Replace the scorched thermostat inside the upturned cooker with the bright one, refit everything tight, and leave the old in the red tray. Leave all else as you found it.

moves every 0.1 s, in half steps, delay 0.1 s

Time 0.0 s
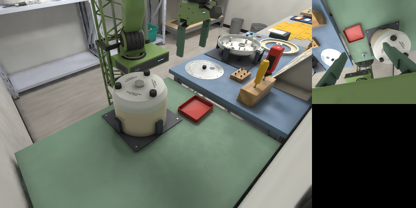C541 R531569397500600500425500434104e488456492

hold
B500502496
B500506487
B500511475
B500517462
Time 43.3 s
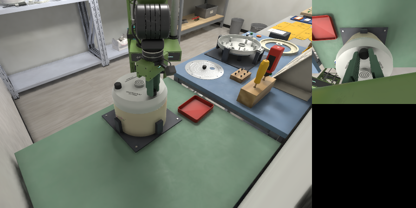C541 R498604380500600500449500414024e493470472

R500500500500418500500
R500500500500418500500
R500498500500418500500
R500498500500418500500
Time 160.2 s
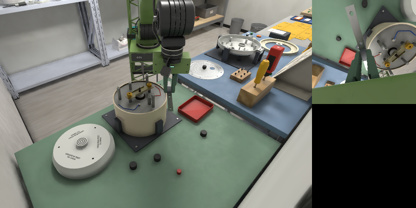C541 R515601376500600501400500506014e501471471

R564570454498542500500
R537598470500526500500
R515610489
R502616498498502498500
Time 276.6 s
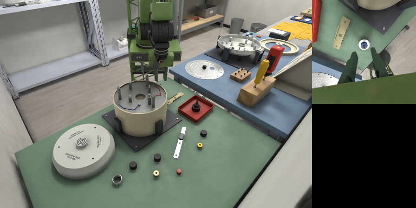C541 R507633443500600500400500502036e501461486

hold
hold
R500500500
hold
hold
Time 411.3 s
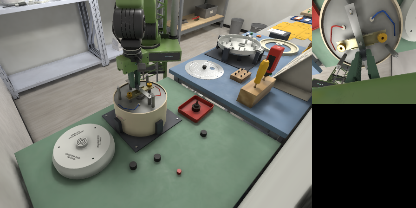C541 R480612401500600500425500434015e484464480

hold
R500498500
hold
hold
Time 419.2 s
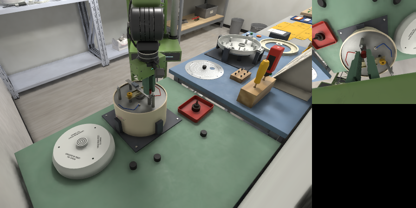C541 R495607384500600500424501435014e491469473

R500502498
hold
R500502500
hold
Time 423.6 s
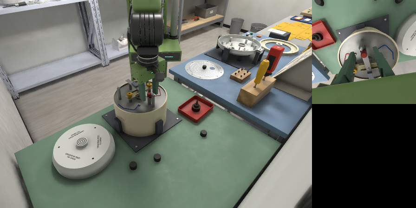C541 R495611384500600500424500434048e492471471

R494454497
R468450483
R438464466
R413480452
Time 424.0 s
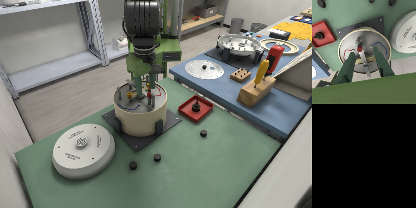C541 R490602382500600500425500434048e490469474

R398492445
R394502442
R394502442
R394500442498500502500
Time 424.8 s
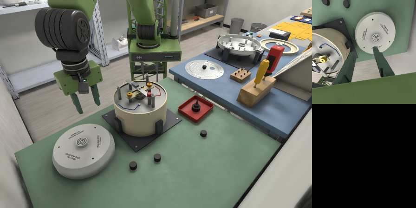C541 R445603357500600500424500434048e467483458

R447592471
R472600483
R489592495
R500570500
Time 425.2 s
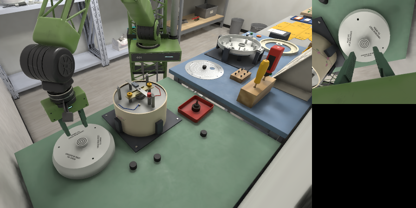C541 R435622352500600500424500434048e458495447

R502550500
R502528500
R500514500
R500504500
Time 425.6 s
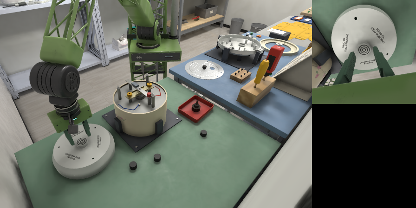C541 R435632352500600500424500434048e457500443

R500502500
hold
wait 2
R500510500
R502518500
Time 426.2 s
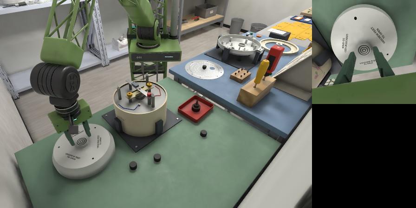C541 R435633352500600500424500434048e457500442

R502522500
R500518500
R498514500
R500508500
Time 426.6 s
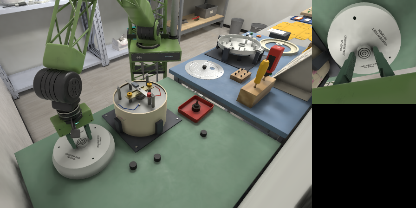C541 R435637352500600500424500434048e457502441

R500504500
hold
R500502500
hold
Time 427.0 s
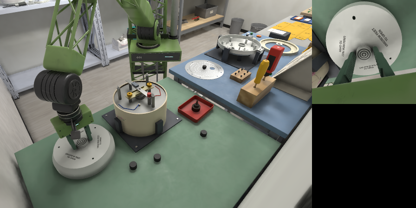C541 R435638352500600500424500434048e457503440

hold
hold
R500500500500500500477
hold
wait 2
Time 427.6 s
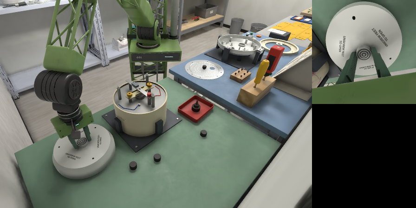C541 R436638352500600500424500434039e457503440

hold
hold
hold
hold
R500468500
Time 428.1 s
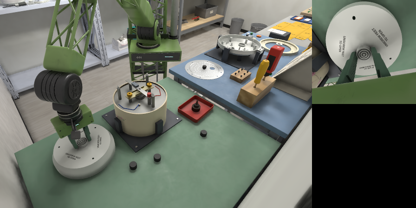C541 R436638352500600500424500434039e457503440

R500434500
R500404502
R500390500
R500380500
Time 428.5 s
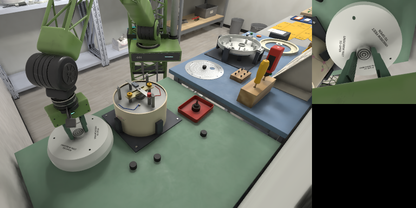C541 R436623352500600500424500434039e458497445

R502378502
R511384507
R524392520
R548418544
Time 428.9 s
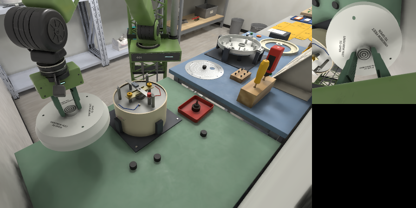C541 R437597353500600500424500434039e461487454

R572450563
R587478574
R590492578
R590498578
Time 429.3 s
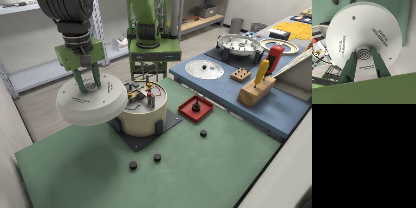C541 R453587367499600499424499434039e470474468

R592498580
R592500580
R590502578
R579514569
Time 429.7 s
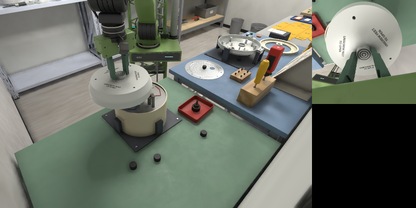C541 R473588385499600499424499435039e480464481

R566530558
R542544536
R517546514
R504540502
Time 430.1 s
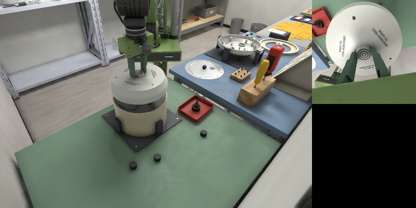C541 R485595395500600500424499434039e487460487

R500532500
R500520500
R500510500
R500502500
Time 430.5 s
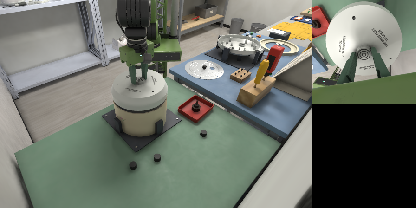C541 R485601395500600500424500434039e487463483

R500500500
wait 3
R500500500
hold
R500504500
R500508500
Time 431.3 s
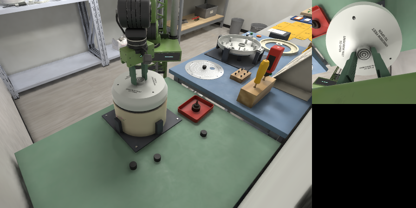C541 R485602395500600500424500434039e487463483

R500510500
R500510500
R500508500
R500506500
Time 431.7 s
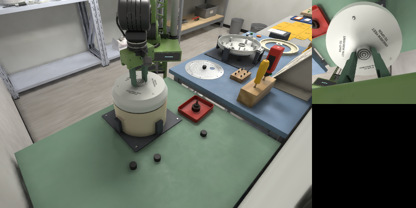C541 R485604395500600500424500434039e487464481

R500504502
hold
hold
hold
R498502500500500500510
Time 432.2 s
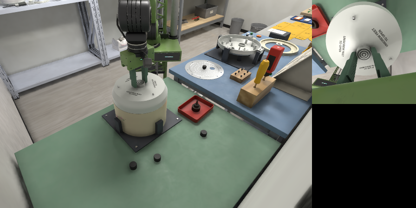C541 R485605395500600500424500434039e487464481

R500502500500500500509
hold
R500500500
hold
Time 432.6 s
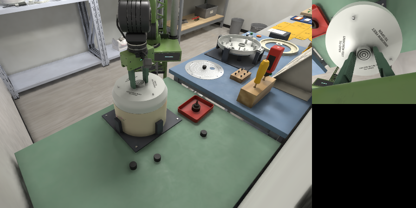C541 R485605395500600500424500434048e487464481

hold
hold
R503480492500506500500
R508462479500518500500
R516466452500540500500
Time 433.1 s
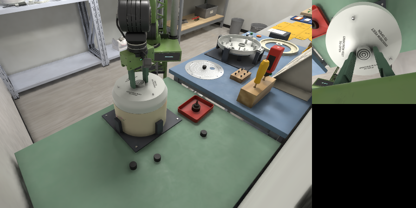C541 R485604395500600500423500436048e487464481

R523484425500562500500
R528498411500572500500
R530500413500574500500
R530502411500576500500
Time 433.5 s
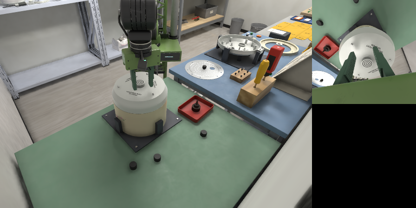C541 R490599380500600500404500472048e489468474

R529502409498578500500
R529510409498578500500
R530524411498576498500
R528546415500572498500
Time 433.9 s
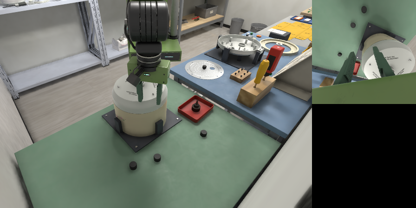C541 R497599361500600500405499530048e493479461

R523572429500560500500
R519598448498544500500
R509614473498524500500
R501612490498510500500
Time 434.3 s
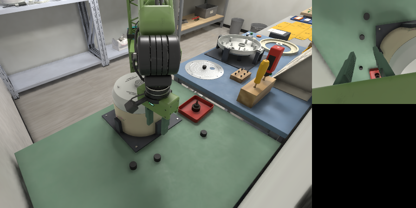C541 R502615345500600501427500569048e496494445

R500604498
R500586500
R500564500
R500544502
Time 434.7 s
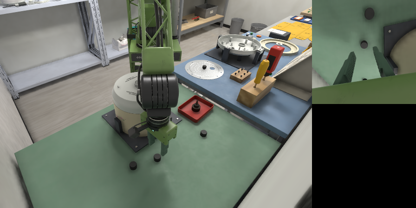C541 R502637344500600500430500572048e497504436

R500522502
R500508500
hold
R500502500
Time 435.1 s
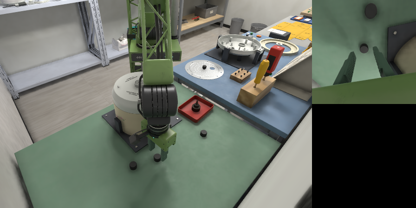C541 R502643344500600500430500572048e497507434

hold
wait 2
R498514500500500500488
R498526500
R500532500
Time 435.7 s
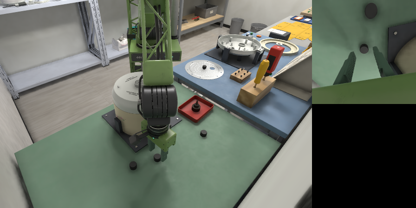C541 R502644344500600500430500572047e497508433

R500526500
R500518500
R500510500
R500504500
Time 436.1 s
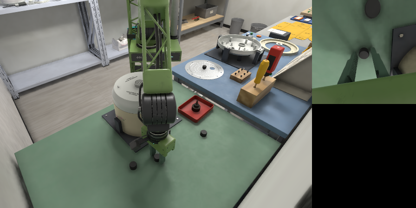C541 R502650344500600500430500572036e497511431

hold
hold
R500500500
hold
hold
R500500500500500500482
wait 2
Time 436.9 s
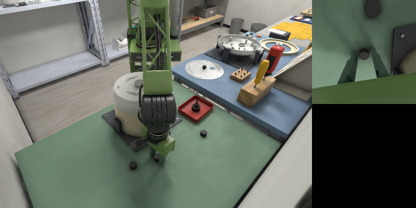C541 R502651344500600500430500572036e497511431

hold
hold
hold
hold
R500500500500500500490
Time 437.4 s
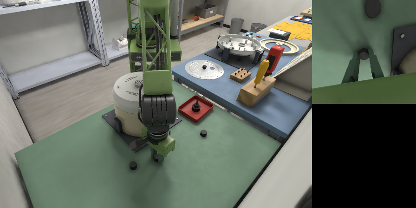C541 R502651344500600500430500572024e497511431

hold
hold
hold
hold
R500470500
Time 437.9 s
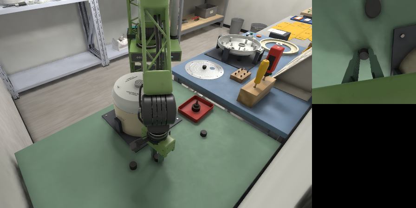C541 R502651344500600500430500572024e497511431

R500438500
R500410502
R500400500
R500388500500498500500
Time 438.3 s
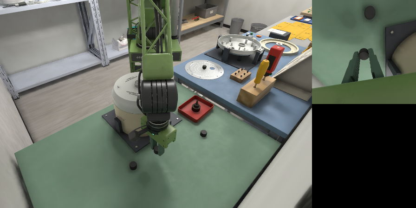C541 R502636344500600500430500572024e497505435

R500386502502494500500
R499392508502472500500
R498404518500446500500
R496428524500430500500
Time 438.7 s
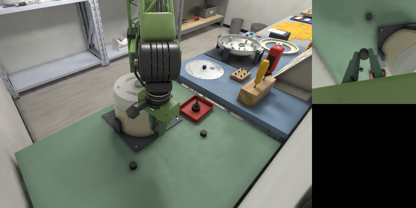C541 R502612345500600500420500560024e496494445

R497452526500424500500
R498470524500422500500
R498476526500422500500
R498484524502420500500
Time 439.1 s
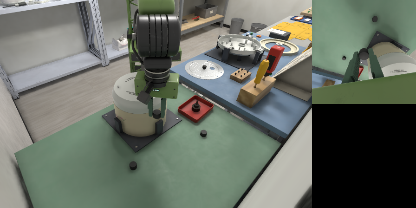C541 R502602351500600500400500507024e495486453

R497488526502420500500
R497492526500422500500
R497492526500422500500
R497494526500422500500
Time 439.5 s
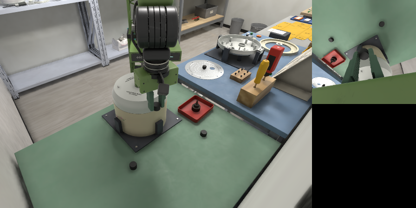C541 R501599357500600500414500449024e495481457

R497498526500422500500
R497498526500420500500
R497498526500420500500
R498500526500422500500
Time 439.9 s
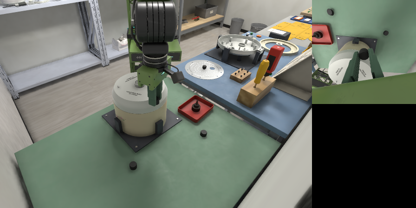C541 R500599363500600500458500409024e494478462

R498500526500422500500
R497500526500422500500
R497500526500420500500
R498500526500420500500
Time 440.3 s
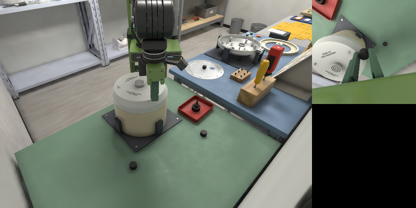C541 R499599368500600500516500401024e494475466

R498500526500422500500
R497500526500422500500
R497500526500422500500
R497500526500422500500
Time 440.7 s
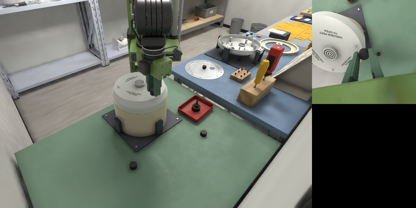C541 R499599374500600500569500428024e494472470

R496504524500428500500
R498508520500438500500
R499514514500454500500
R499516510500468500500
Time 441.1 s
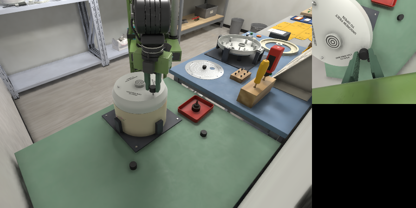C541 R498600379500600500596500471024e493469473

R500514504500484500500
R500508502
R500504500
R500502500500500500500
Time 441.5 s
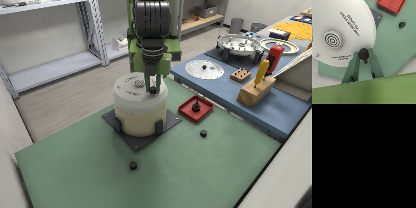C541 R498603380500600500598500481024e493470472

R500502500
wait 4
R500502500
R500504500
R500506498
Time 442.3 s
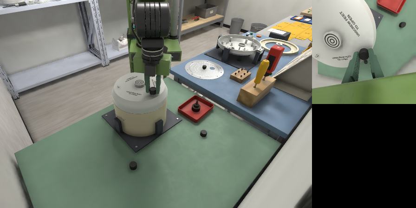C541 R498603380500600500598500481024e493470472

R500508500
R500508500
R500506500
hold
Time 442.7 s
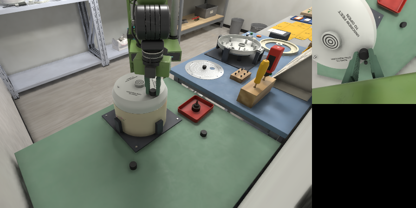C541 R498605380500600500598500481024e493470471

hold
R500504500500534500500
R500504500500568500500
R500504500500580500500
R500502500500582500500
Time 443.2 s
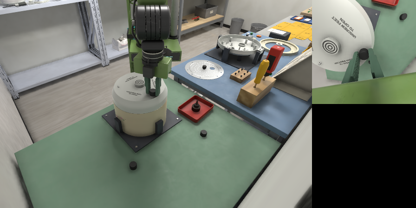C541 R498605380500600500590500457024e493470471

R500502500500582500500
R500502500500582500500
R500502500500582500500
R500502500500582500500
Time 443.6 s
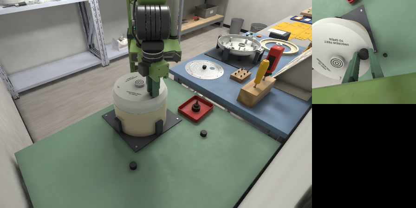C541 R498605380500600500549500413024e493470471

R500502500500582500500
R500502500500584500500
R500502500500584500500
R500502500500582500500
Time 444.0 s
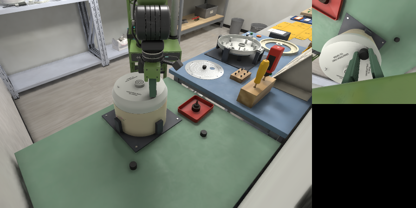C541 R498605380500600500489500401024e493471471

R500502500500582500500
R500502500500582500500
R500502500500582500500
R500502500500582500500
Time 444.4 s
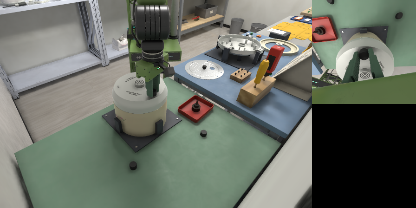C541 R498605380500600500434500425024e493470471

R500502500500582500500
R500502500500580500500
R500502500500580500500
R500502500500582500500
